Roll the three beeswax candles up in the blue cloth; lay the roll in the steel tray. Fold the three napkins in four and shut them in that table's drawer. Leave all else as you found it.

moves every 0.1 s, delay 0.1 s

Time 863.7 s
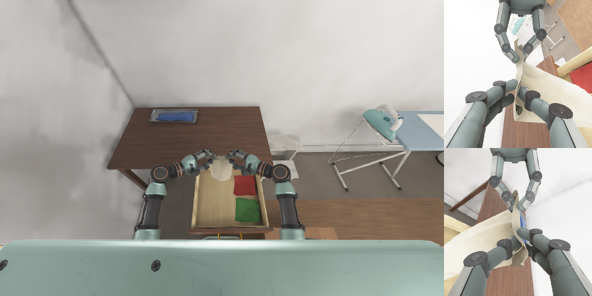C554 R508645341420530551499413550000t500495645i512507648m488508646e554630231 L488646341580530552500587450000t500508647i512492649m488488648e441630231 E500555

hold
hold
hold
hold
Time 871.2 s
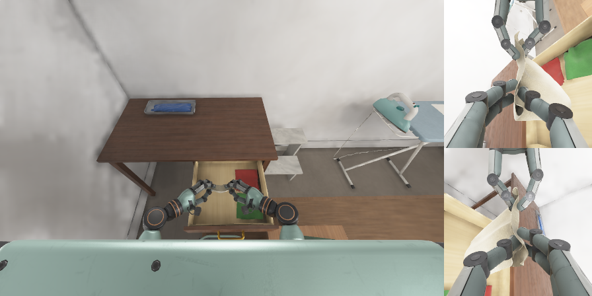C554 R508653303422534553500415553000t500495645i512507648m488508646e548617196 L487654303572536560501585447000t500508647i512492649m488488648e450615193 E500555

R499539549496503498500 L500539549496496503500
R499548575495505497500 L500547575495495503500
R500551575494506496500 L499550575494495504500
R499549565495506495500 L499549565495494505500
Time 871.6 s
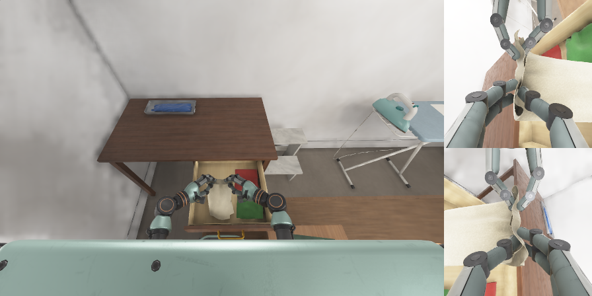C555 R507673330428541556500419559000t500495645i512507648m488508646e549627217 L487673330565544562501581441000t500508647i512492648m488488648e450626213 E500555

R499546556496505495500 L499545556496493505500
R499541547496505495500 L500540547496494505500
R500535540497505496500 L500535540497495504500
R500529533498504496500 L500528534498496503500
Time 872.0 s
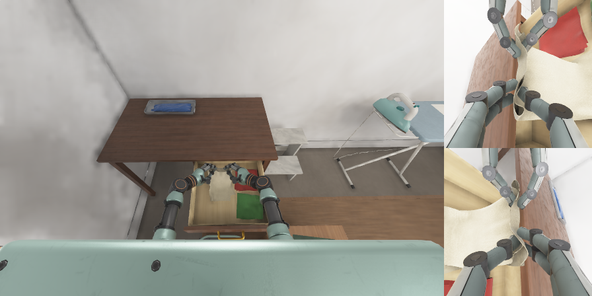C554 R507689350434547558500422563000t500495645i512507648m488508646e549630243 L487689350558550564501578438000t500508647i512492648m488488648e450630239 E500555

R500521525498503497500 L500520525497497503500
R499513515498503498500 L500513514498498502500
R500507507 L500507507500498501500
R500504502 L499504502500499501500
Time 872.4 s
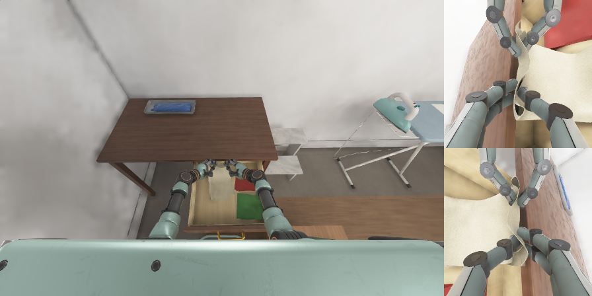C555 R507695358437550559500424565000t500495645i512507648m488508646e549629253 L487695358554553565501577436000t500508647i512492648m488488648e450629248 E500555

hold
R500501500500500499500
R500501500 L500501500
hold
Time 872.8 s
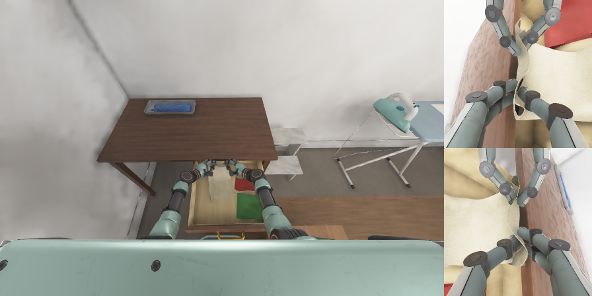C554 R507695358438551559499424565000t500495645i512507648m488508646e549629254 L486695358554553565501577436000t500508647i512492648m488488648e450629249 E500555

hold
hold
hold
R500503496 L500503496
R500505492 L501505492499500500500
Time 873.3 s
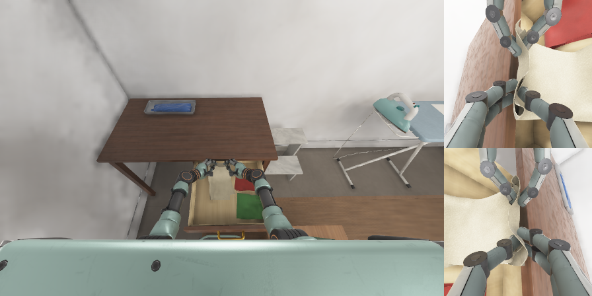C555 R507696357438551559499424565000t500495645i512507648m488508646e549629253 L487696357554554565501577436000t500508647i512492648m488488648e450629249 E500555

R500506490499500501500 L501506490
R500507489 L500507488499500500500
R501507488499500500500 L500508488499501500500
R500508487 L501508488498501500500
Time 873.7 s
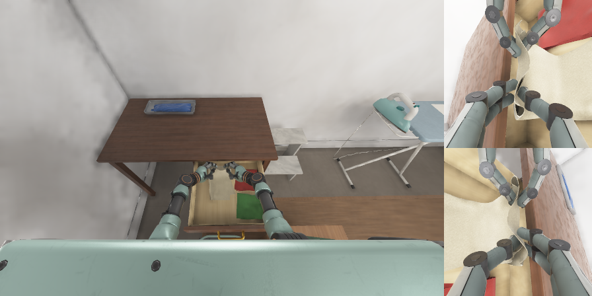C554 R507699352438552558500425566000t500495645i512507648m488508646e549629250 L487699353554555563501575434000t500508647i512492648m488488648e450630246 E500555

R500508488499500500500 L500508487
R500508488498500500500 L500508487499500499500
R500507488498499500500 L500508488498500499500
R500507488 L501507488
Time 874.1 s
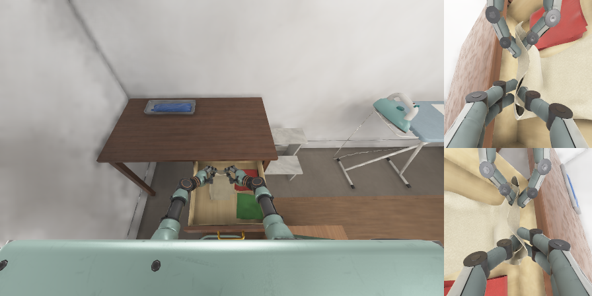C554 R507702347437553557499426568000t500495645i512507648m488508646e549630247 L487702347555556562501573432000t500508647i512492648m488488648e450630243 E500555

R500507488499500500500 L501506488499501500500
R500507488 L500506488499501500500
R500507489499500500500 L500507488499500500500
R500506489499500500500 L500507488499500500500
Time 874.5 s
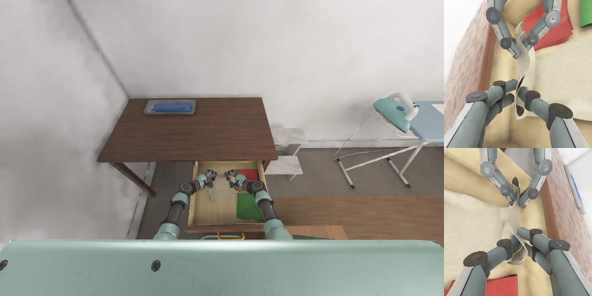C554 R507704343437554556499428569000t500495645i512507648m488508646e549630244 L487704342555557561501572431000t500508647i512492648m488488648e450630240 E500555

R500506488498500500500 L500506489499500500500
R500506488 L500507488498500500500
R500506489 L500506489
R500506489499500500500 L500505490
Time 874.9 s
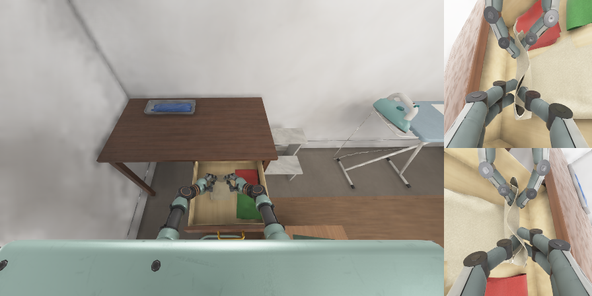C554 R507706338437555555499429570000t500495645i512507648m488508646e549630241 L487706338555559559501571429000t500508647i512492648m488488648e450630237 E500555

R500506490 L500506490499500499500
R500505491499500500500 L500506490
R500505492 L500505492499500500500
R500504493499500500500 L500504494
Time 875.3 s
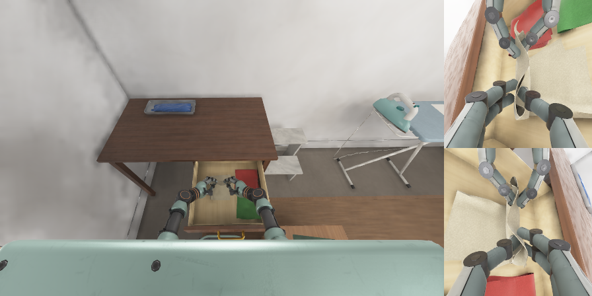C554 R507708334437556554499430571000t500495645i512507648m488508646e549630238 L487708334556559558501570428000t500508647i512492648m488488648e450630234 E500555

R500503496 L500502496
hold
hold
hold
hold
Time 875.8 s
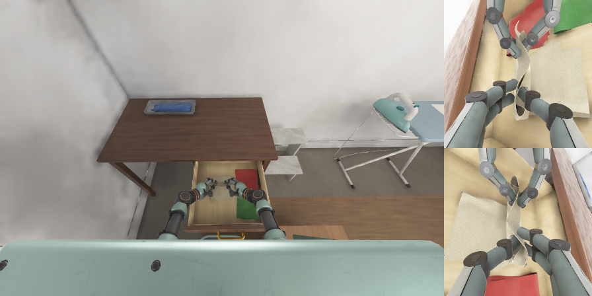C554 R507709333437556554499431572000t500495645i512507648m488508646e549630238 L487708333556559558501570428000t500508647i512492648m488488648e450630234 E500555

hold
R500492500501499501500 L500493500501501500500
R501483500503499502500 L500484500502502499500
R501478499503498502500 L500478499503502498500
R500475500503498501500 L500474500504502498500
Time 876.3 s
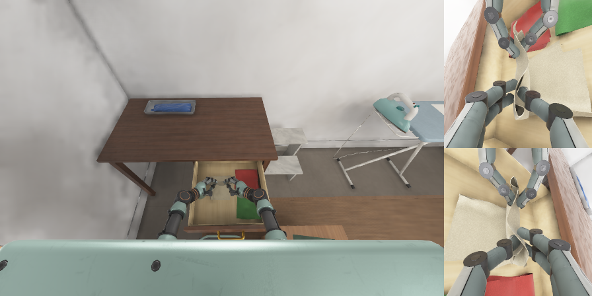C554 R507703334436554554500429570000t500495645i512507648m488508646e549630234 L487703334557557558501571430000t500508647i512492648m488488648e450630230 E500555

R500473501504498501500 L500474501504502499500
R500473501504498502500 L500473502504502498500
R501474501504498502500 L500475501503502498500
R500476501504498502500 L500477501503502498500
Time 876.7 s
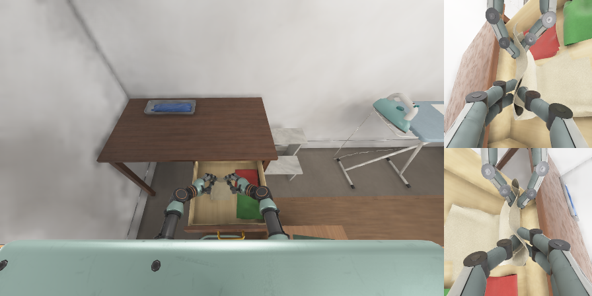C554 R507690334433549555499425566000t500495645i512507648m488508646e549630230 L487690334561552560500575434000t500508647i512492648m488488648e450629226 E500555

R500477502503498502500 L500478501503502498500
R500478502503499502500 L500478502503501499500
R500478502503499501500 L500478503503501499500
R500479503502499501500 L500479503503501499500
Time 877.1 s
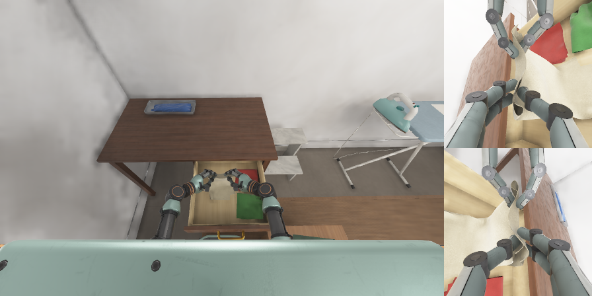C554 R507679336431545556499422562000t500495645i512507648m488508646e549629227 L487679336563549561500578437000t500508647i512492649m488488648e450629224 E500555

R500480504502499501500 L500480503502501499500
R500483504503499501500 L500483504502501499500
R500488504503499501500 L500488505503501499500
R500493505502499501500 L500492505503501499500
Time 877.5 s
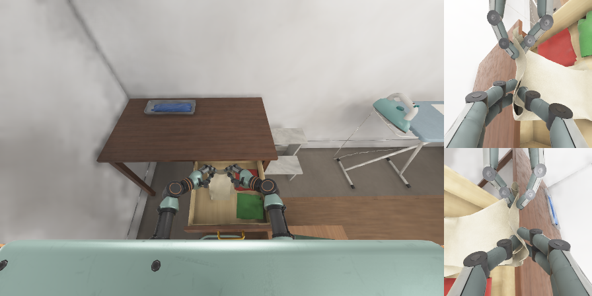C554 R507672337429543556499420560000t500495645i512507648m488508646e549629227 L487672337564546561500580440000t500508647i512492649m488488648e450629224 E500555

R500496508502499501500 L500496507
R500499510501500500500 L500500509
R500501512 L500501512500499501500
R500501514 L500501514
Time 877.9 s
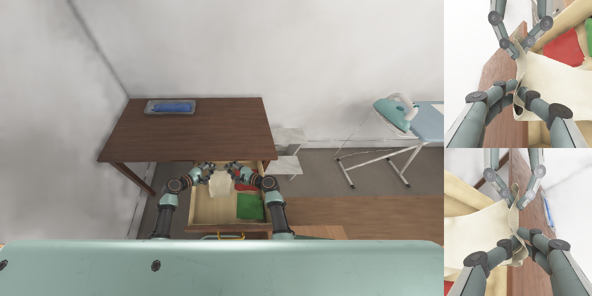C554 R507670342429541557499419559000t500495645i512507648m488508646e549630231 L487671342564545562500581441000t500508647i512492649m488488648e450629228 E500555

R500501513500501500500 L500501514500499501500
R500500513 L500501513
R499501512500501499500 L500500512500499500500
R500502511 L499501510500499501500
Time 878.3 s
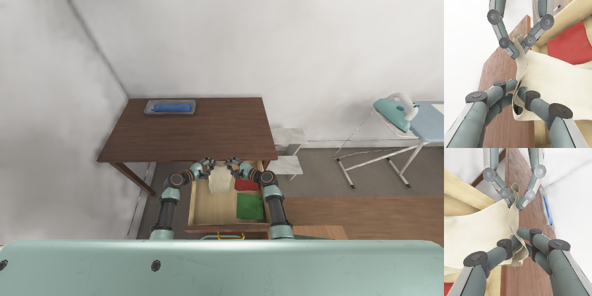C554 R507670348430542557500419559000t500495645i512507648m488508646e549630237 L487671348563546563501581441000t500508647i512492649m488488648e450630233 E500555

R500502510500501499500 L499502510500499501500
R500502510 L500503510
R500503509 L501503510501499500500
R500503509500501499500 L500504509500499501500
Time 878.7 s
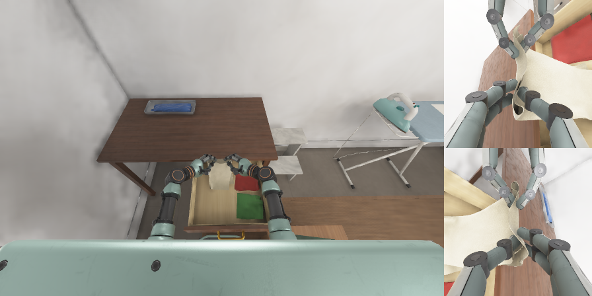C554 R507671352430543558499419559000t500495645i512507648m488508646e549630241 L487671352562546563500581441000t500508647i512492649m488488648e450630238 E500555

R500503508 L500502508500499501500
R500502506 L500502505
R500502503 L500502502
hold
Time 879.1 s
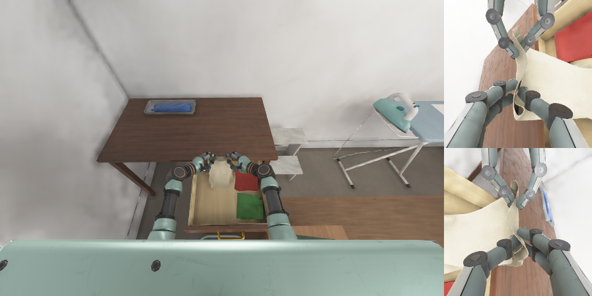C554 R507672356431543558499419559000t500495645i512507648m488508646e549630244 L487672355561547564500581441000t500508647i512492649m488488648e450630240 E500555

hold
hold
hold
hold
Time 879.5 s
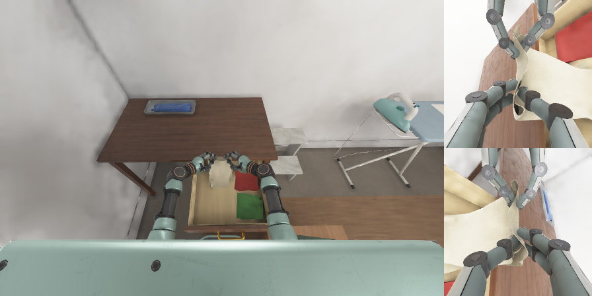C554 R507672356431543558499419559000t500495645i512507648m488508646e549630244 L487672356561547564500581441000t500508647i512492649m488488648e450630240 E500555

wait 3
R499506500500501500500 L500506501
R499513502 L500513503499499501500
R499517504499501499500 L499517504499498501500
R500518504498502499500 L499518504499498501500
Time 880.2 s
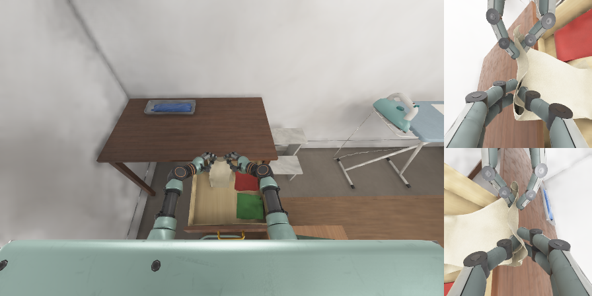C554 R507677357432544559499420559000t500495645i512507648m488508646e549630246 L487677357560548564501580440000t500508647i512492649m488488648e450630242 E500555

R499519503498502499500 L500518503498498501500
R499519502498502499500 L500519502498498502500
R500518500498501499500 L500518499498498501500
R500518498498501498500 L500517499498499501500
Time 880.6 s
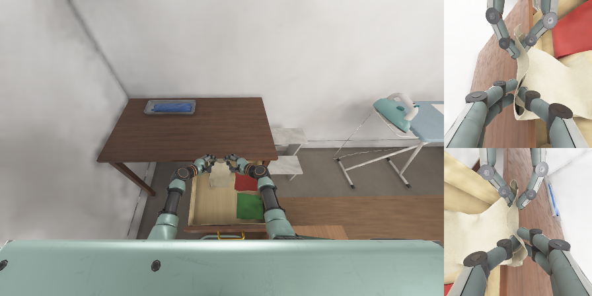C554 R506685358434547559500422562000t500495645i512507648m488508646e549629249 L487685358557551565501578438000t500508647i512492649m488488648e450630245 E500555

R500517499498501498500 L500518499498499501500
R500517499498501499500 L500518498498499501500
R500517498498501499500 L500517497498499501500
R500517497498502499500 L500516498498499501500
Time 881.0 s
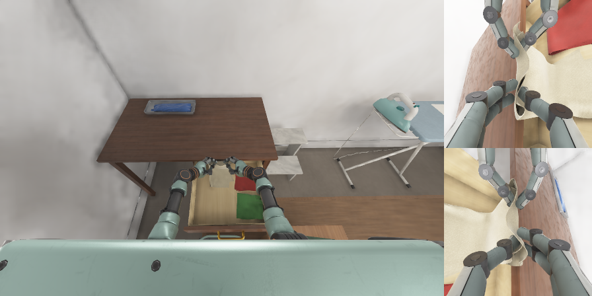C554 R507692358436550559499424565000t500495645i512507648m488508646e549629252 L487692357555553564501576435000t500508647i512492648m488488648e450630247 E500555

R500515497498501499500 L500515497498500500500
R500515495498501499500 L500515495497500500500
R500515494498501499500 L500515493497499501500
R500515492497500500500 L500514492498499501500
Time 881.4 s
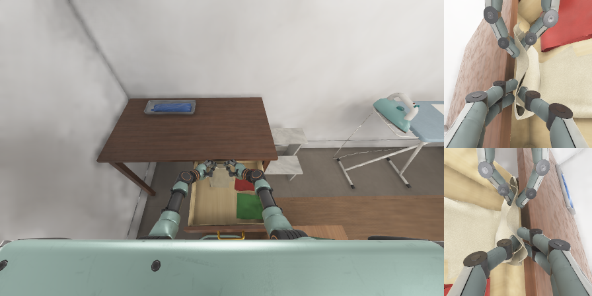C555 R507699356438553558499426567000t500495645i512507648m488508646e549629253 L487699356554556562501574432000t500508647i512492648m488488648e450629249 E500555

R500512492497500500500 L500513492498500501500
R500512492 L500512492498500500500
R500511492499501499500 L500510493498499500500
R500509492498501499500 L500510492
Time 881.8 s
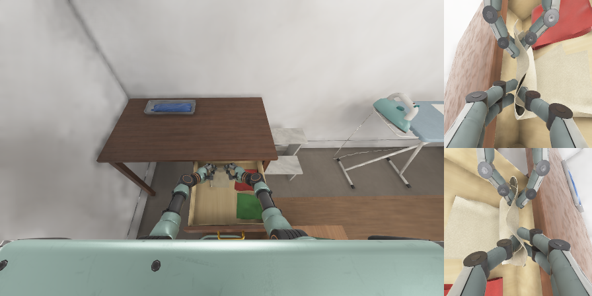C554 R506703353438555557500428569000t500495645i512507648m488508646e549629253 L487703353554558561501572431000t500508647i512492648m488488648e450629249 E500555

R500508492 L501509492499500500500
R500508493499500500500 L500508492499500500500
R500508493499500500500 L500507493499500501500
R500507494499500500500 L500507493499500501500
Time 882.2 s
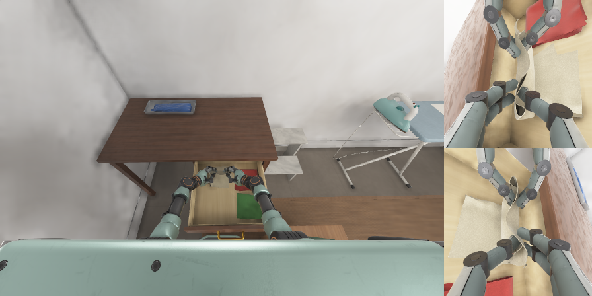C554 R506706350439556556500429571000t500495645i512507648m488508646e549629252 L487706350553559560501571429000t500508647i512492648m488488648e450630248 E500555

R500506494499500500500 L501506494499500500500
R500505495 L500505495
R500503497 L500503497
hold
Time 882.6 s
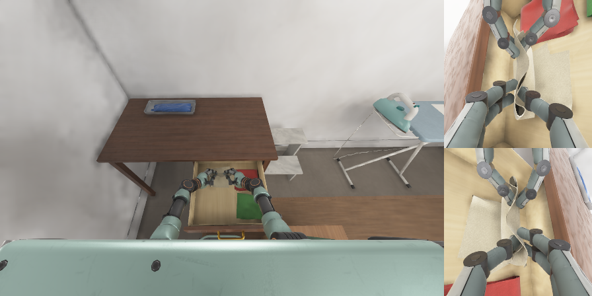C554 R506708348439557555500430572000t500495645i512507648m488508646e549629252 L487708348553560559501570428000t500508647i512492648m488488648e450630247 E500555

hold
hold
R500491501501499501500 L499491501501500499500
R500481502502498501500 L499480502502501499500
R500475502503498502500 L499474502503501499500
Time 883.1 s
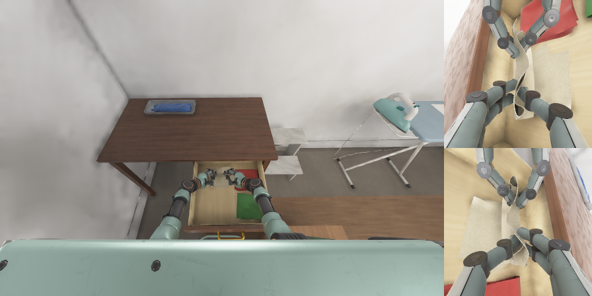C555 R506705348438556555500429571000t500495645i512507648m488508646e549629249 L487705348554559560501571429000t500508647i512492648m488488648e450630245 E500555

R499470502504497503500 L499470503504501498500
R500469502504497502500 L499469502504502498500
R500469502504497502500 L499468502504502498500
R499468500505497503500 L499467500505502498500
